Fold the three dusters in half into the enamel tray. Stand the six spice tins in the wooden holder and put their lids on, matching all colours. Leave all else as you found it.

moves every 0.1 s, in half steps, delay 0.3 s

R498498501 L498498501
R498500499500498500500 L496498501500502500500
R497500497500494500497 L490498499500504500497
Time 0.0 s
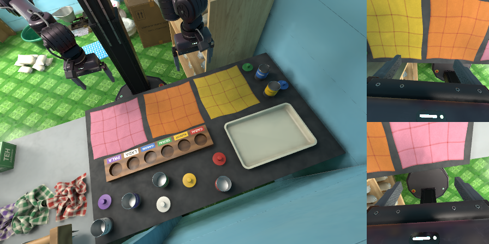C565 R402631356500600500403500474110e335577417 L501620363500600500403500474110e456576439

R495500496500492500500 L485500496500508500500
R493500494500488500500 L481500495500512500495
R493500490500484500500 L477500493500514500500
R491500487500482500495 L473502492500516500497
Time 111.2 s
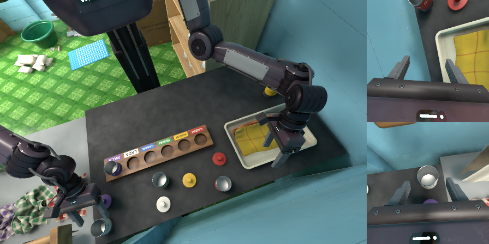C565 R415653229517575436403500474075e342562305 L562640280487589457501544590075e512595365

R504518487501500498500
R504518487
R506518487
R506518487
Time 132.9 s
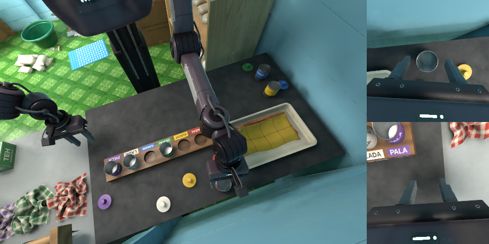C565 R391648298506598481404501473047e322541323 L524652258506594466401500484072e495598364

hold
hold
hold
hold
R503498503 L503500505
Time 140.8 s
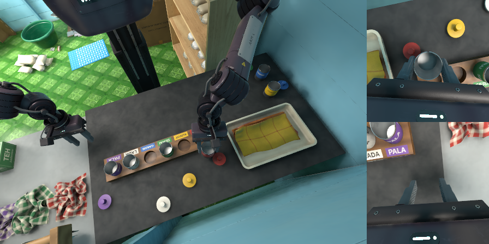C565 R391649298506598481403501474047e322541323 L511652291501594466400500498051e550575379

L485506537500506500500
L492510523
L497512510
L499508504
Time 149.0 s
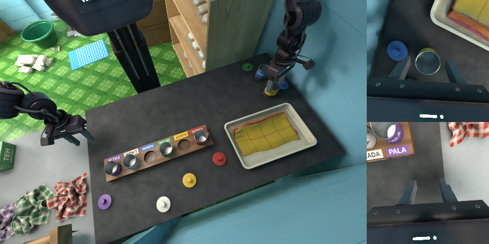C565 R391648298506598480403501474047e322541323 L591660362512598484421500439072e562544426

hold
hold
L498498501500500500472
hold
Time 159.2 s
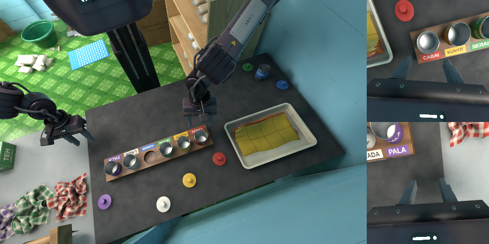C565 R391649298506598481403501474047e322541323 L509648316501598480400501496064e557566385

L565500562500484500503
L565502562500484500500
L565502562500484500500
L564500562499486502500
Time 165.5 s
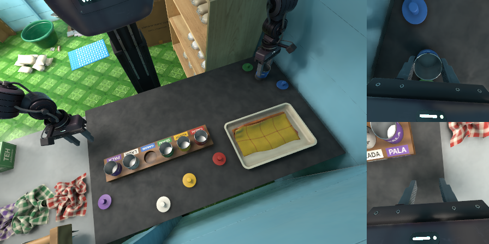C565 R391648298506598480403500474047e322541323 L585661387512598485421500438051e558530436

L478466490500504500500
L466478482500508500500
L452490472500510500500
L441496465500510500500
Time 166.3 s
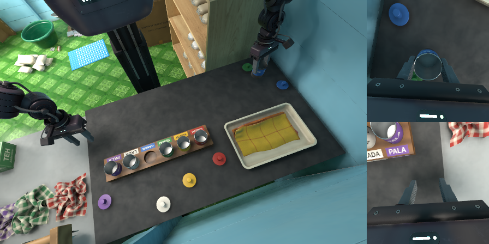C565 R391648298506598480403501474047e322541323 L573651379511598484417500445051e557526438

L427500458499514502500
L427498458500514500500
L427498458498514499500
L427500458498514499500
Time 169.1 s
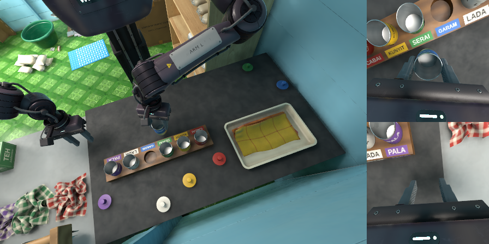C565 R391649298506598481403501474047e322541323 L461652310497598481402500518051e529572350

L477498450
L500500450
L511500453
L514500458
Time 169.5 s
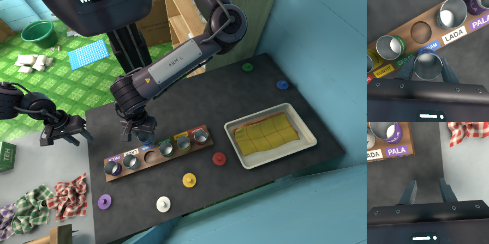C565 R391649298506598481403501474047e322541323 L450652298495598481403500523051e518571343

L514504466
L509506476
L504508487
L503510497
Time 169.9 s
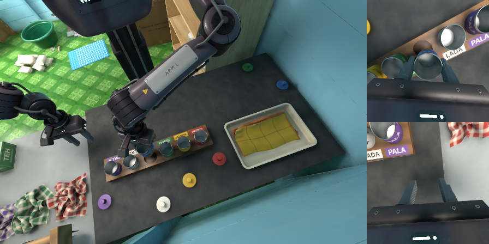C565 R391649298506598481403501474047e322541323 L452653288495598481403500523051e516569341

hold
L503502503
hold
hold
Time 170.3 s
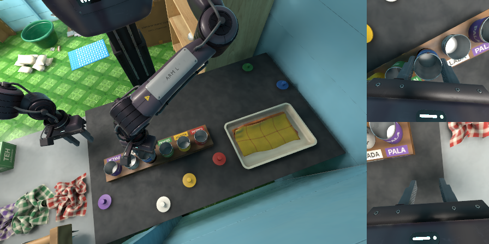C565 R391649298506598481403501474047e322541323 L453655285495598481403500523051e515570341

hold
hold
L501498504
L503498505
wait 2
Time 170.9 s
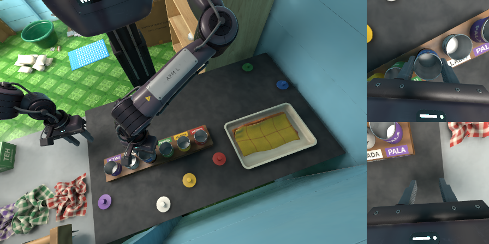C565 R391649298506598481403501474047e322541323 L453655285495598481403500523051e515570341

hold
L501498502
L504498501
L504500501
L502502501
L501504502
L499504504
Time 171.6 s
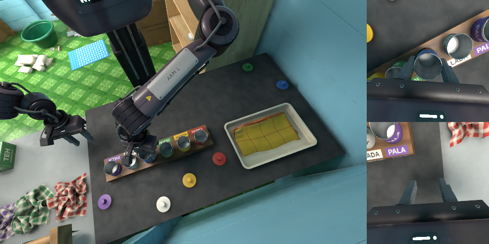C565 R391649298506598481403501474047e322541323 L453655285495598481403500523051e516570342

L501506504e493494494
L501510502e493496496
L502510501500502500500
L501512502
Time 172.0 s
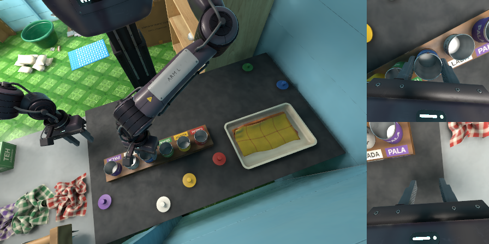C565 R391649298506598481403501474047e322541323 L453656285495598481403500523051e515570341

L501512502
L501510504
L501508504
L501506502
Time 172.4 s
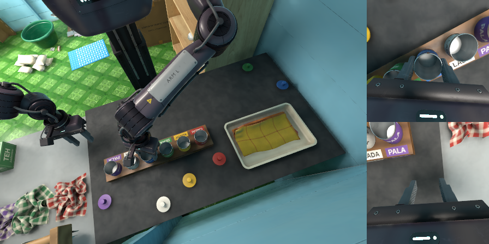C565 R391649298506598481403501474047e322541323 L454659285495598481403500524051e514570341

hold
L499500502
hold
hold
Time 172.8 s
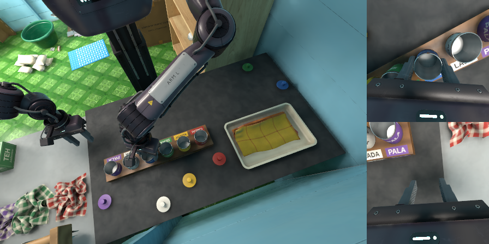C565 R391649298506598481403501474047e322541323 L453661285495598481403500524051e514571342

L501500502500500500510
L501500502500500500509
L501498502
hold
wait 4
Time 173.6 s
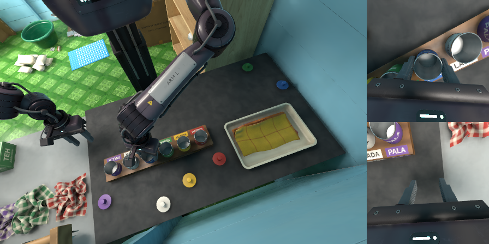C565 R391649298506598481403501474047e322541323 L453661285496598481403500524060e514571342

L501490502
L501480502
L501470502
L501464502
L501458502
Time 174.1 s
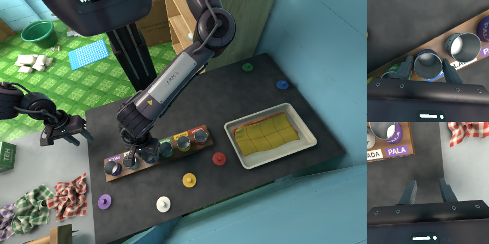C565 R391649298506598481403501474047e322541323 L453659285496598481403500524060e514570342

L501454504
L514458510500496500500
L528468518500492500500
L549484531500488500500
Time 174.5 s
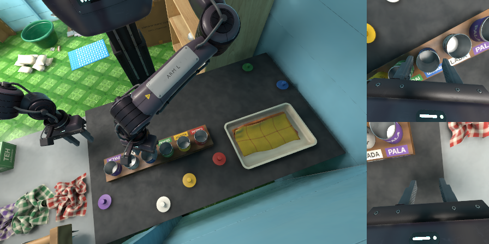C565 R391649298506598481403501474047e322541323 L454650285495598481403500524060e516568341

L566496539500486500497e558498529
L572502546500484500500
L576500547500484500500
L576500547500484500500
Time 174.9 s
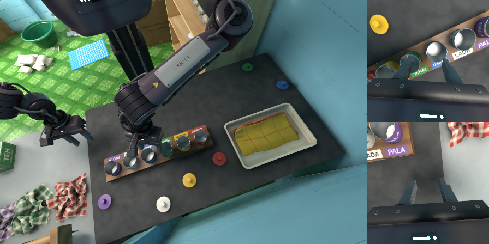C565 R391649298506598481403501474047e322541323 L463646291497598480401500516060e526567345

L576502549500482500496
L578502549500482500500
L578502547500484500500e554488559
R504498495 L578502547500484500500e550484560
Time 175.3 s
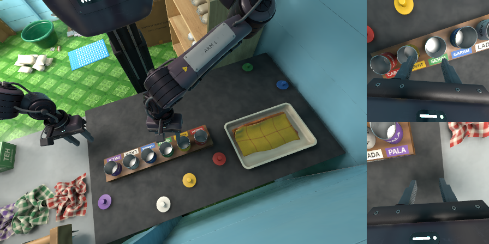C565 R391649298506598481403501474047e322541323 L480647301500598480400500503055e541567357

R506500487 L578500547500482500500e546482563
R508500477498500499500 L576502547500482500500
R513500470498500499497 L576502547498484499497
R515502461498500499500 L578500547498484499500
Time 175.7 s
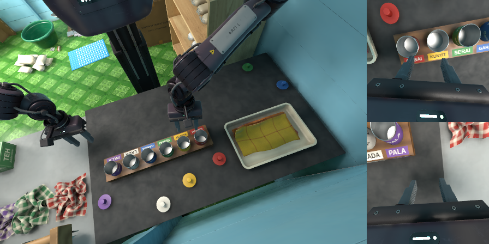C565 R391649296506598481403501474047e322542322 L498647311502598480401500489055e552564371

R518502453496500501500 L578500549500482500496
R519502449 L576502549500482500500
R519502447498500499500 L576502547500484500500
R519502447496500499500 L576500547500484500500
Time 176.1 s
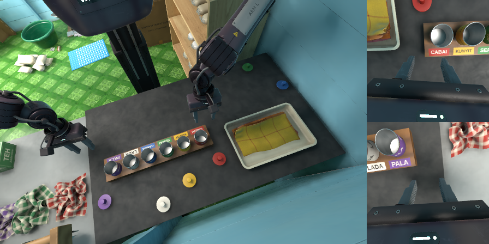C565 R394649287506597479403500474047e325546319 L515647321505598480403500476052e560560388

R519502449 L576500547500482500497
R516502451e524520476 L576502549500482500500
R517502449496500499500e524514476 L578502549498482499500
R517502447496500499497e525518478 L578502549498484499500
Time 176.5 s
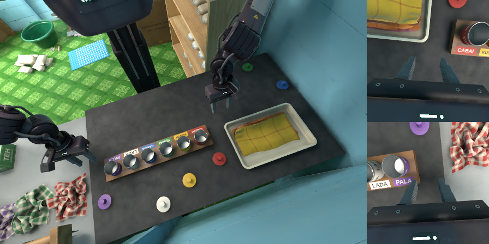C565 R399650276506597477403500474044e329552315 L532648331508598481407500464048e564553404

R519502449498500499500 L576500547501484498500
R518504451496500499500 L574500546501482498500
R517506449496500499496 L574500548500482500497
R516512452 L576500549500482500500
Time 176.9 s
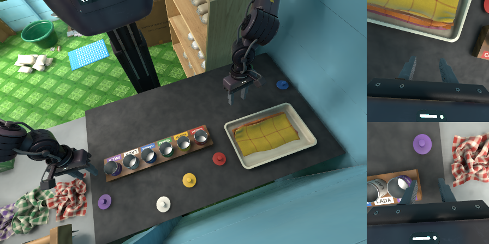C565 R403651264507597475403500474044e334555310 L549648342511598481412501452048e564546418

R516518457496500501500 L576502547498484499500
R516524459 L577510543498484499496
R515528463 L576516540498484499497
R513528468498500499500 L576520538499484498500
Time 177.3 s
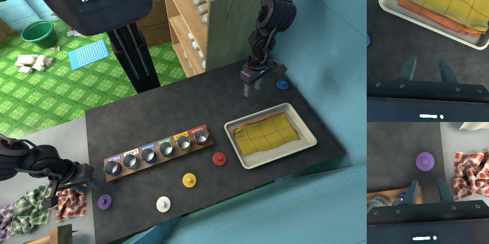C565 R407654253507596473404500474040e340560306 L566649352513598483420500440045e562539427

R512524474 L576522538499482498500
R507518483498500499500 L573522537499484498500
R503510488 L567520536501486498497
R499506496 L562516532498486499500
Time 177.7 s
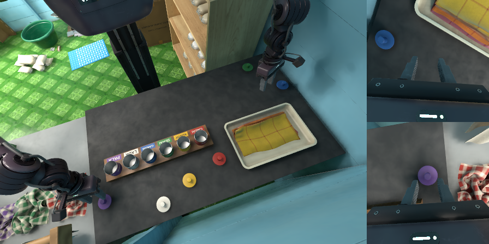C565 R410660245507596472404499474040e346565303 L583654360516597483428500430042e562538429

L556516529498486499500
L549514526499488498500
L542512522501490498500
L536510519500492500500
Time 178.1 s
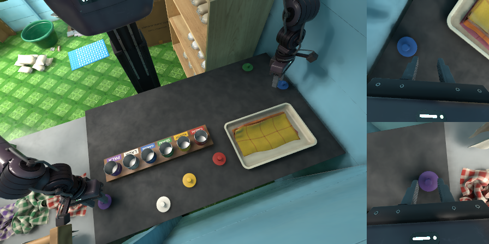C565 R411662244507596472404500474040e348566303 L598658367518597485436500423039e562539428

L531508515498494499500
L523504513499496498500
L516502511501496498500
L507500506
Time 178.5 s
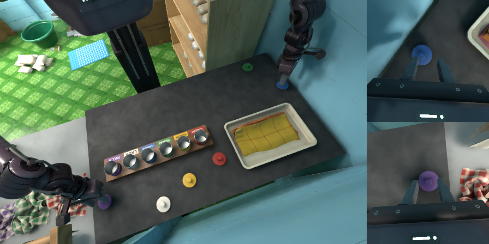C565 R411662244507596471404499474040e348566303 L607661371520597485441500419039e562541427

L501498502
hold
hold
hold
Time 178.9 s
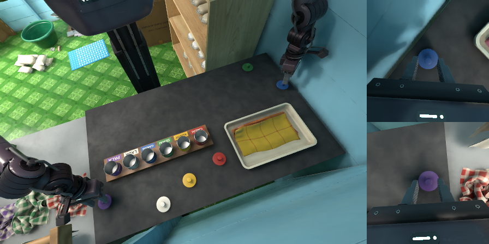C565 R411662244507596471403500474040e348566303 L609662373521597486442500418039e562542426

hold
L496498499
R496498499
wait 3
R498506501500500500497
R497512503
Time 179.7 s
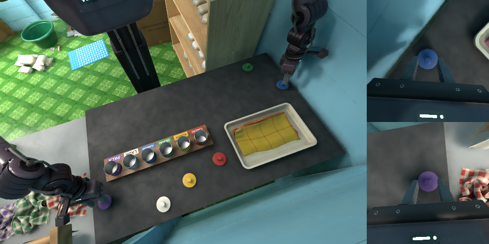C565 R410662243507596471404500474040e348566303 L609662372521597486442500418039e562542426

R499516504
R498516501499500498500
R498518501
R498518501
R499516502
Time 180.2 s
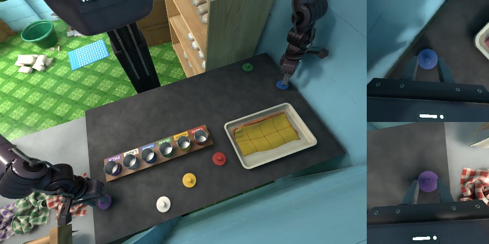C565 R411665244507596471403500474037e348567303 L609662372521597486442500418039e562542426

R499512502
R498506501
hold
hold
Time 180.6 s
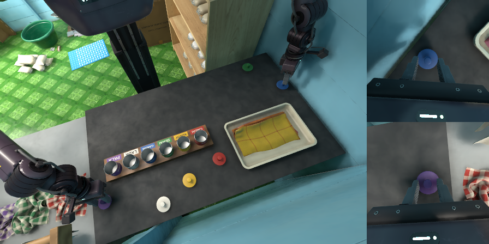C565 R411669244508595471403500474037e349569304 L609662372521597486442500418039e562542426

R498500501500500500473
hold
hold
hold
hold
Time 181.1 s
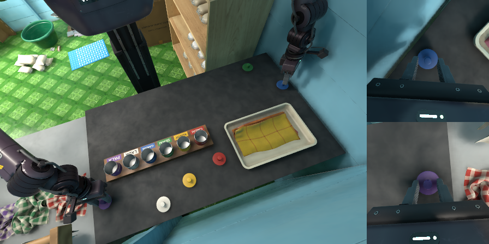C565 R410669244508595471404500474036e349569304 L609662372521597486442500418039e562542426

hold
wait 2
R498488501
R497476503
R498464508e491482495
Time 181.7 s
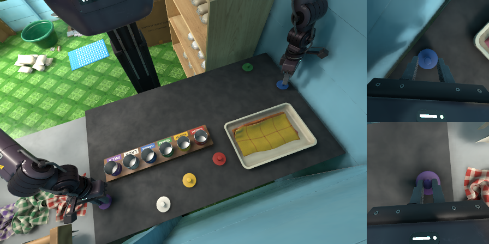C565 R410669244508595471404500474017e349569304 L609662372521597486442500418039e562542426

R499454512
R498446516
R500444523500496500500
R501444525500494500500
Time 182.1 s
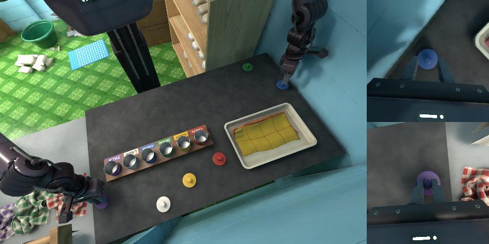C565 R410662245508595471404500474017e346565304 L609662372521597486442500418039e562542426

R501444527500496500500
R505456535502494501500
R509472542502494501500
R515486550500494500500
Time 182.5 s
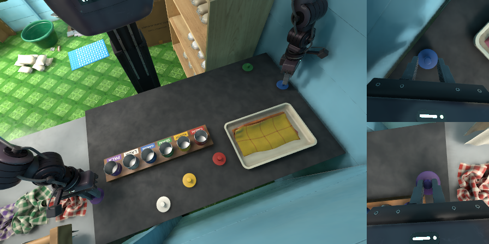C565 R411649250509595471404500471017e341560305 L609662373521597486442500418039e562542426

R519498557500492500500
R518502561500492500500
R517502559500492500500
R516506552500492500500
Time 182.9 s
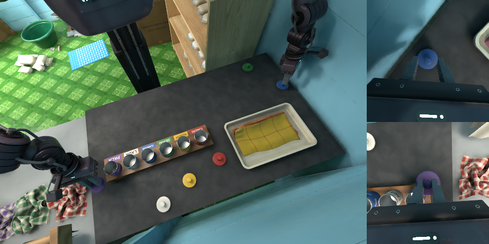C565 R414646261510595472406500466017e339559306 L609662372521597486442500418039e562542426

R513510543
R507514527501498498500
R501514511501498498500
R497510503
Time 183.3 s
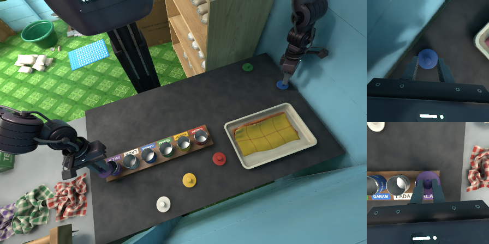C565 R418647272511595472408499461017e339560308 L609662373521597486442500418039e562542426

hold
hold
hold
R499500502
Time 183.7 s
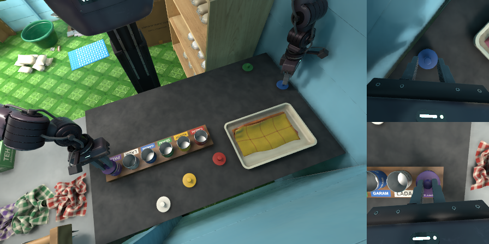C565 R419649274512595473408500460017e339561308 L609662372521597486442500418039e562542426

R499502502
R498506501e509496492
R498506499e506498493
R498506499500500500500
R498506501
R498504501
